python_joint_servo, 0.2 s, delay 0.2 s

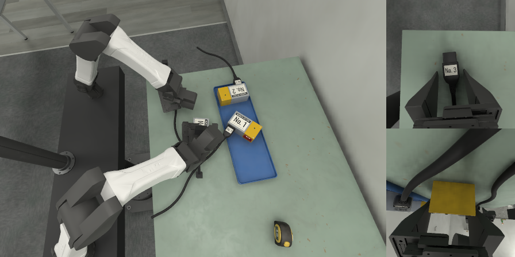R joints 30 43 89 11 57 -35, 486 29 30, 17 73 -67, -97 23 0, 75. L joints 22 36 103 53 113 -59, 389 278 20, -3 43 -90, 99 11 2, 55. Camera 461 -201 723, 0 37 -93, 99 -14 -5
right.servo_j([0.525, 0.745, 1.557, 0.187, 0.996, -0.615])
right.gripper.move(0.075)
left.servo_j([0.379, 0.631, 1.800, 0.920, 1.971, -1.034])
left.gripper.move(0.055)

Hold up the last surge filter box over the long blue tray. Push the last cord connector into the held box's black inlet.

right.servo_j([0.525, 0.750, 1.558, 0.181, 0.989, -0.613])
right.gripper.move(0.056)
left.servo_j([0.379, 0.641, 1.799, 0.917, 1.976, -1.034])
left.gripper.move(0.022)
